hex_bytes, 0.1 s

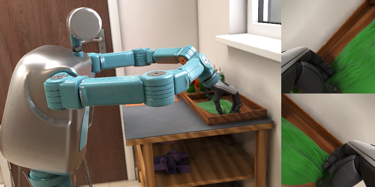R 292 418 1095, 0 100 0, 100 0 1, 24, tips 16 26 124, 21 66 126, 4 64 125. L 288 418 1291, 1 100 0, -100 1 -3, 21, tips 16 -28 124, 21 -65 125, 4 -64 125. Base. Camera 442, -2 28 96, 100 9 0

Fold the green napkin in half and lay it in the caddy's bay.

8017FF7F8800800800D5A8018178018007EB8018007E97FD8008037FC800800800DD18017ED80080080080080080C7FE800800800
